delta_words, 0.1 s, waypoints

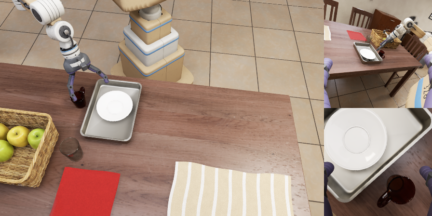R -262 759 548, 25 92 -31, -78 0 -62, 123, tips 0 -71 146, 0 68 147. L 242 476 990, -64 12 -76, -73 -43 54, 126, tips 0 75 146, 0 -74 147. Camera 875, 2 85 52, 100 -2 0

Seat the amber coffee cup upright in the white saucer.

R left 20 down 5 away 4 tipaway 0 close 14t500504500i500488500 L right 1 tipaway 0
